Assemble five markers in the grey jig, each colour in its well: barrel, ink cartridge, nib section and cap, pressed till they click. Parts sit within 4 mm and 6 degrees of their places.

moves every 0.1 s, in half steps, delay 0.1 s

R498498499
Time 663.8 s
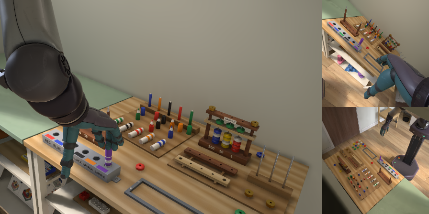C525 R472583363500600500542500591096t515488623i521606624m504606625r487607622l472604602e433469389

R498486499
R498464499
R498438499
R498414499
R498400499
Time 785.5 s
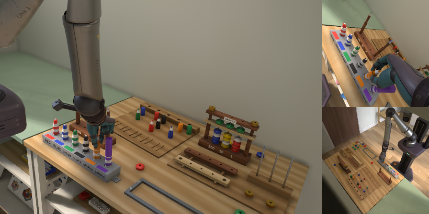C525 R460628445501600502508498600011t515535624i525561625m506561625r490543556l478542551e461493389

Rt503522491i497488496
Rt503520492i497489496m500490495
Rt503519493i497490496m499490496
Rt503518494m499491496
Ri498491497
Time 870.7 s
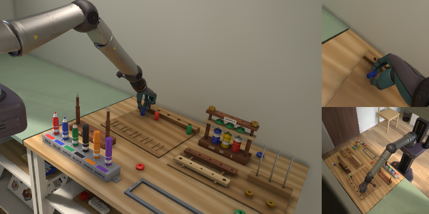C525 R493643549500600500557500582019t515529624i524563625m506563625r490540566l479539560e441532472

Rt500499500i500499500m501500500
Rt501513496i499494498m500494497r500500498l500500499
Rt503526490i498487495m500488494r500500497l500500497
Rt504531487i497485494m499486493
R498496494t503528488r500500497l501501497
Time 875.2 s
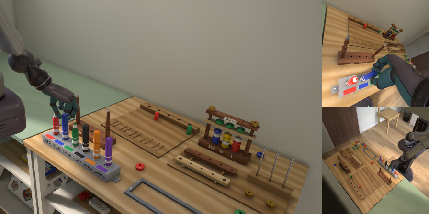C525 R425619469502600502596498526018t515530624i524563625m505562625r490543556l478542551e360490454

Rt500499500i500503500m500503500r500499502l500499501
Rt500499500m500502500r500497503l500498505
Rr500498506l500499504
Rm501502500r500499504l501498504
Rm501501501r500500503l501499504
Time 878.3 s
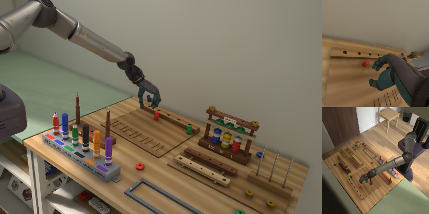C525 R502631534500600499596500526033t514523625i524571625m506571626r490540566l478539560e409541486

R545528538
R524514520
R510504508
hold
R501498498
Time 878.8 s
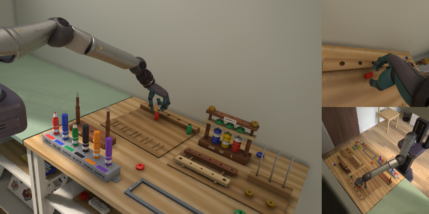C525 R510636541500600500596500526033t514523625i524571625m506571626r490540566l478539560e416549485

hold
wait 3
R499496496
hold
hold
hold
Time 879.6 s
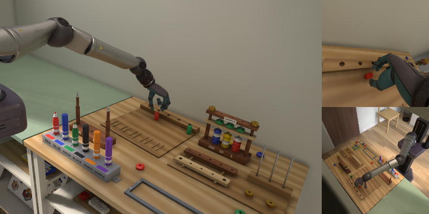C525 R510636541500600500596500526033t514523625i524571625m506571626r490540566l478539560e416549485

hold
R501514498
R503528497t501507500i500495500m500494500
R503540497
R503538497i500495500m500494500
R499528496t500501499i500499500m500499499
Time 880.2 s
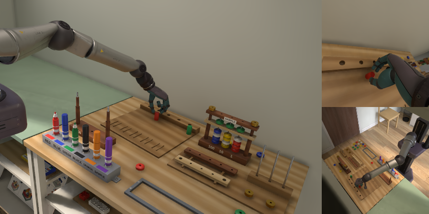C525 R510641541500600500596500526021t515530625i524566625m506565626r490540566l478539560e418553484

R499514496t500509497i499496499m500495498r500500499l501500499
Rt500501500i500497500m500498500r500500501l501500500
R499500498t500507498i500497499m500496499r500500499l500500499
Rt502520493i499491497m499491496r500501498l500501498
Rt504533484i498484494m499484492r500500497l501500497
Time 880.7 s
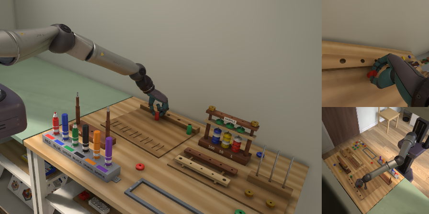C525 R510643541500600500596500526014t515534623i524563625m506562624r490540565l479539558e418554484

Rt504534483i497483494m499483492r500500497l501501497
R499496496i497482493m499483492r500500497
R486480487r500500497l500500498
R469462477500498500500t503529486m500484492r500500497l500500498
R442446460t503526488i497483494m501486493l500500498e431420514
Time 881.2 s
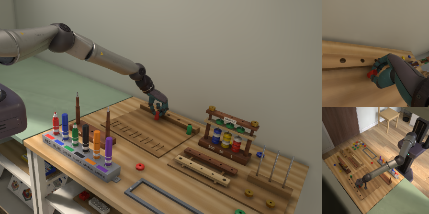C525 R509641539500600500596500527011t516536623i524563625m505561624r490540560l479540555e415551485

R416442442500496500500t502524490i498485495m500487494r500501497l500501498e411396509
R398446430500494500500t501521491i498487495m499489495l500501498e405386500
R391450424500494500500t501519493i498488496l500501498
R388454420500494500500t501517493i498489496m500491496r499501499
R388454420501494502500t501517494l500501499
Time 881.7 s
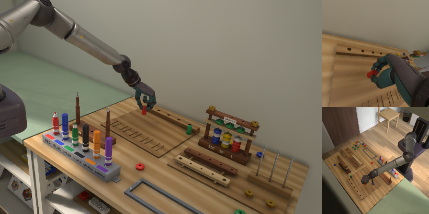C525 R490630527501600501595499530012t515535623i524563625m505561624r490541557l478541552e398529485

R386456421501494502500i498490497r500501499
R386456421499494502500t502519493i498489497m501490496r500501499
R386458421498494501500t502520492
R388460420498494501500
R388462420500494500500
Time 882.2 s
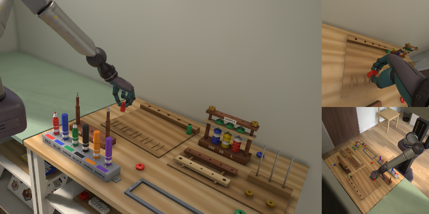C525 R467622512500600501594499534012t515535623i525563625m507562625r490542556l478542551e386507476

R388464420501494502500t502518493m499491496r500501500
R386464421501494502500t502517494i497490496
R386466421501494502500
R386468421500494500500
R385472419500494500500
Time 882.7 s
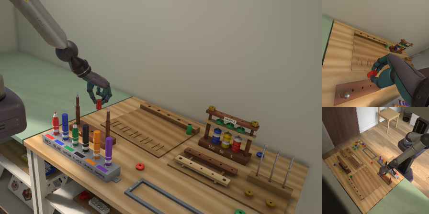C525 R444615497500600502593499538012t515535623i523563625m506562624r490543556l478542551e373492462

R385476419500494500500t502520492i498489496m500490496
R385480419501494502500t502521492
R390484422t502522491i498488496
R398490428501496502500m500490495
R416496440500496500500
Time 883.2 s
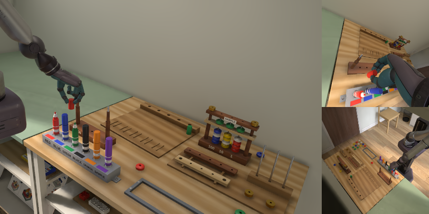C525 R422611482499600502591500541012t515535623i523563625m506561624r490543556l478542551e353487445

R436498455
R464500472
R484500486
hold
hold
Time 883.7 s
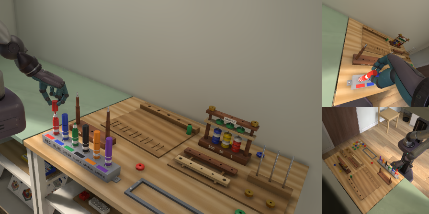C525 R413611476500600502591499542012t515535623i523563625m506561624r490543556l478542551e342490436

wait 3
R502500499
R502502499
Rt501521492
hold
hold
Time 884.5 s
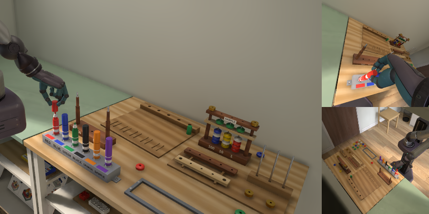C525 R413611477500600502591499542012t515535623i523563625m506561624r490543556l478542551e343490437

R499506498499498496500
R499512496500498494500
R499524496t502520492i499489496m500490496
R501532496499500496500e510514537
R503536497e523508546
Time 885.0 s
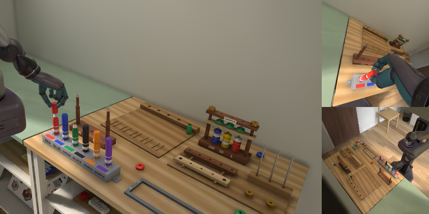C525 R413614476503600502590497543012t515535623i524563625m506561624r490543556l478542551e342492439

R501534498e526508543
R499526498e524504535
R499518498t501514495i498492498m500493497e516502523
Rt500505498i499497499m500497499
Rt500499500i500501500m500501500
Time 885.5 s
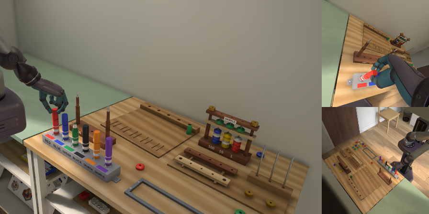C525 R413619476503600501590497543013t515535623i524563625m506562624r490543556l478542551e346493446

Rt500497500i500503500m500503500
Rt500497500i500504500m500504500
hold
Rt500497500i500501500m500501500r500500501l500500501
Rt500497500i500499500m500501500r500498503l501498503
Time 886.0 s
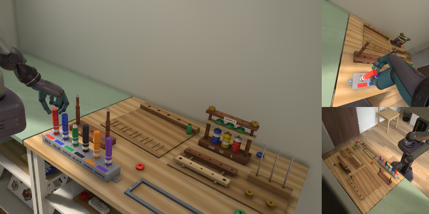C525 R413619476503600501590497543021t515531623i524567625m506566625r490543556l478542551e347493446

Rt500497501i500500501r500497504l500499503
Rt500497501r500498507l501498505
Rm501501501l500499503
Rr500500504l500500503
Rr500500502l500500502
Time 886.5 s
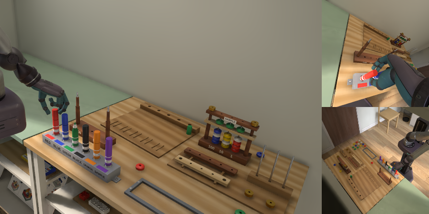C525 R413619476503600501590497543025t514527624i524567626m506567625r490540564l478540557e347493446

R508486500t501496500i500504500m500504500r500500502l501499502
R517462502l500500501
R542446510500502500500l500500501
R575448519500504500500t500499500l500500501
R609464529500506500500
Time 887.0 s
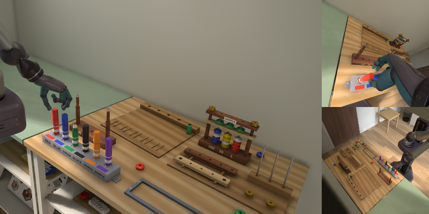C525 R418613478503600501591497542033t515523624i524571626m507571625r490540566l478539559e348489443

R630482536
R641494539500506500500
R641502539
R640508537502506501500
R638512538
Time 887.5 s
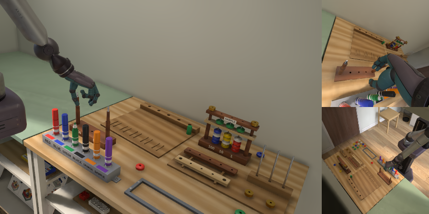C525 R444612486502600500592498539033t515523624i524571626m507571625r490540566l478539559e377485456

R638516536502506501500
R638518536500506500500
R638520536
R638522536500504500500
R638524536500504500500
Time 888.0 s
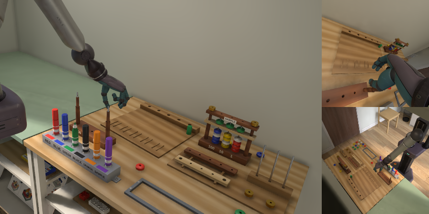C525 R472616493502600500593498536033t515523624i524571626m507571625r490540566l478539559e402490464

R638526536500506500500
R636526536500506500500
R634528537
R634530537502504499500
R633530535502506499500
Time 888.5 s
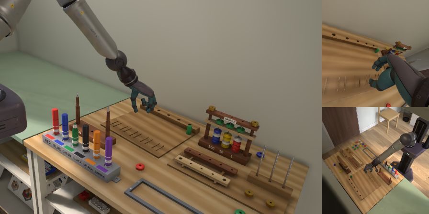C525 R499621501501600500594499533033t515523624i524571626m507571625r490540566l478539559e420502469

R633532535
R633534535500506500500
R634536537500506500500
R634538537
R628538536502504499500
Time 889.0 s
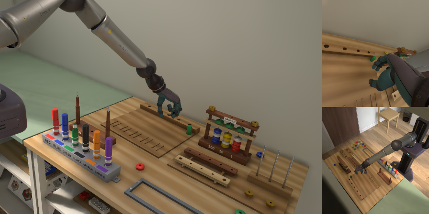C525 R526628508500600499596500529033t515523624i524571626m507571625r490540566l478539559e435522473

R623538534502504499500
R605534530502504499500
R585530523
R556520516502502499500
hold
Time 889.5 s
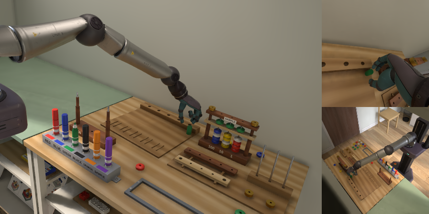C525 R546635514500600500596500527033t515523624i524571626m507571625r490540566l478539559e449544469

hold
R502500499
hold
hold
R499512498
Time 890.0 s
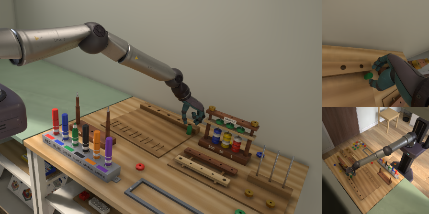C525 R548636515500600500596500526033t515523624i524571626m507571625r490540566l478539559e450547468

R498524499498500501500t500505500i500493500m500495500
R498534499
R498534499i500493500m500495500
Rt500504500m500495500
R499512498t500502499i499497499m500498499
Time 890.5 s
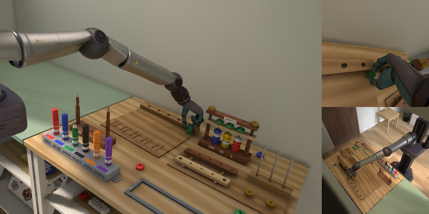C525 R547642515500600499596501526021t515528624i524563626m507565625r490540566l478539559e451552467

Rt501514496i499492497m499493497r500500498l500500498
Rt500503499i499496499m500498499r500500499l501500500
Rt501515496i499491498m500493498r500500498l501500499
Rt503526490i498485495m500488495r500500497l501500498
Rt504531486i497483493m499485493
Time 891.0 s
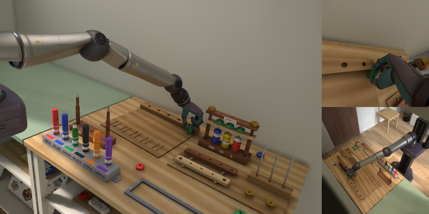C525 R548642515500600499596500526013t515533623i524560625m507561624r490540564l479539558e451553467

R495494497t503529487m499486494r500500497l501500497
R485472491502502499500t502521492i497487495m499489496r500500497
R467448484t502517494i498488496m500491497l500500498
R440424468502504499500t501515495i499490497m500493497r500500497l500500498
R416414456500504500500t501512497i499492498m500494498l500500498
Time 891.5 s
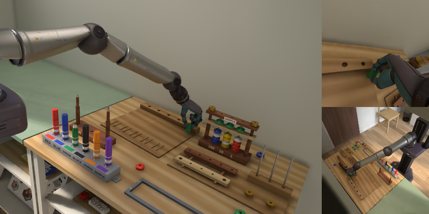C525 R544636513500600500597500525013t516533623i524560625m506561625r490540560l479539554e447542470

R397410449500504500500t501510497i498493498m500495498r500501497l500501498
R388412445500504500500t501510497
R386414444500504500500t501510497m500496498l500501499
R383416442498506501500r499501499l500501499
R383418440498506501500t501511497
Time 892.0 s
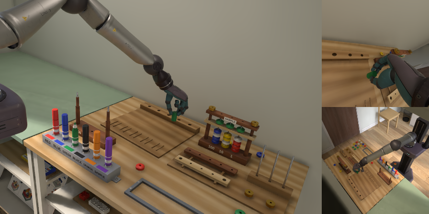C525 R523619503501600501597499522014t515532624i523560625m506561624r490541557l479540552e430513471

R382420438499506502500
R382422438501506502500t501513496i499492497m499495498r500502499l500501499
R382426436
R380430437500506500500
R377436435t501514496m500494498
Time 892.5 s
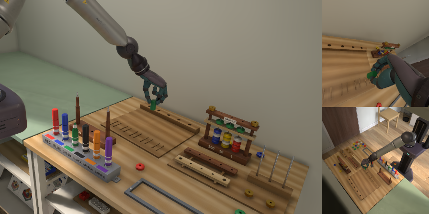C525 R499604491501600501598499519013t515532624i524560625m506561624r490543556l478542551e410493465

R375442436500506500500t502515495i498492497
R373450435500506500500t502516495i498491497m500493498
R370460433500506500500
R368472432500506500500
R366488430501506502500t501515495i499491497m500494497
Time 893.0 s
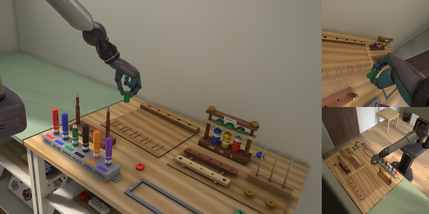C525 R474595479501600502599498515013t516532624i523560625m506560625r490543556l478542551e385482455

R367502430501506502500t501514496
R370524433500506500500
R375542436500506500500t501513497i499492498m500495498
R387562441500506500500
R401572446t501512496i498493498
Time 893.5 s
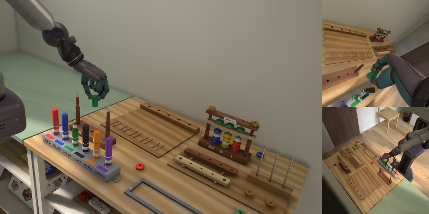C525 R448599467501600502599498511013t515532624i524559626m506560625r490543556l478542551e362483447

R422570457500504500500t500508497i498495498m500497499
R444558467t500504499i499497499m500499500l500500501
R468538480t500503499r500499502l501499502
Rt500507498m500498499
Ri499496499
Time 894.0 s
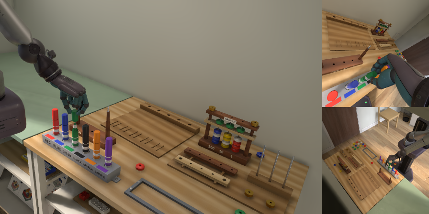C525 R436610461502600502600498509015t515530624i524560626m506561625r490542557l479541552e357488450

Rt501509498i499495499m500497499
R499500498t501509498i499494498m500496499r500501499l500501499
Rt501510498
R502502499496500501500t501509498r500501498
R504508499492500500500t501507499i499496499m500497499
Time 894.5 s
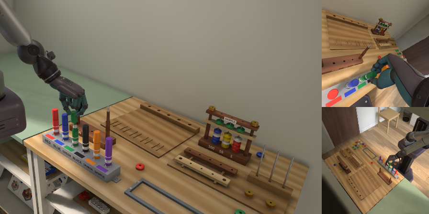C525 R436611461501600502600498509014t515531624i524559625m506560625r490543557l478542552e357488450

R506518500490500501500t501506499m500498499r499500500
R504530499t501505499i499497499r500499501l500499501
R504536499t500504499m500499499r500499502l501499502
R501536498r500499503l501499502
R501530498t500503499i500497499r500499503l501499502
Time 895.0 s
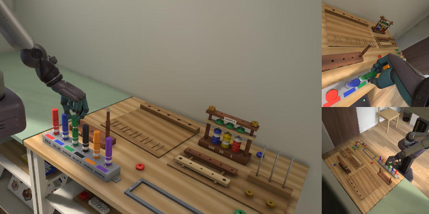C525 R437616461501600497600499509015t515530625i523560626m506561625r490542558l479541553e358493456

R501520498i500498499m500499500r500499503l500499502
R499512498t500502500i500499500r500500501l500500501
Rt500501500i499500500m500499500r500501498l500501499
Rt500498500i499502500m500502500r500500498
Rt500496500i500504500m500505500r500500498
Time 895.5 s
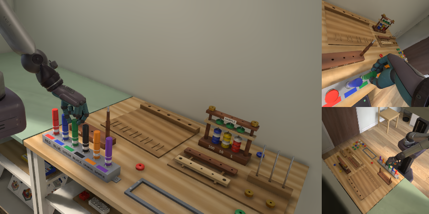C525 R437619461501600497600499509017t515529625i523560626m506561625r490542559l478541554e360494458

R501502498t500495500i500508500m500507500r500499501l500499501
Rt500497500m500505500r500500502l501498503
Rt500500499i500503500m500502500l500499504
Rt500501500r500500502l500499504
Rt500501500r500500502l500500503
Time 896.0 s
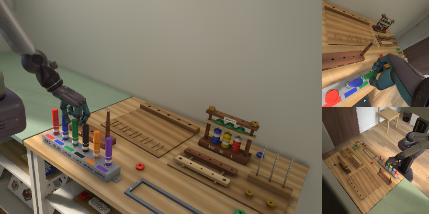C525 R437619461501600497600499509027t515526624i523567626m506567625r490541561l478539557e360494459

hold
Rr500500502l501500501
Rr500500502
hold
Rr500500502
R501496498
R501482498r500499501
R503468495500502500500t500495500i500506500m500506500r500499501
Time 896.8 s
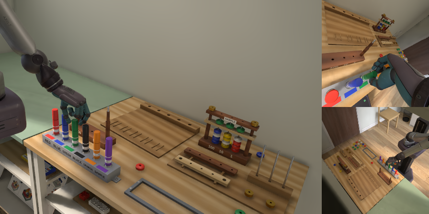C525 R437618461501600497600499509026t515526625i523567626m506567625r490541565l479539559e360494458

R520464482502510493500t500493500i500507500m500507500
R540470464505520488500
R559478451507526481500
R567482447509530481500
R570484446511530478500e522524537
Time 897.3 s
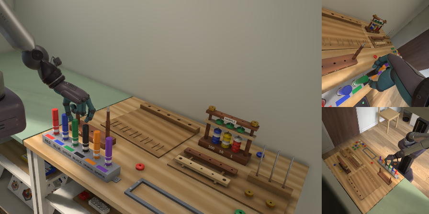C525 R445613455509600500600491497040t515519625i523574626m506574625r490540566l479539559e358495458

R569484447511532478500e527526538
R568484445511532478500
R565484448509530479500
R547488460506522484500
hold
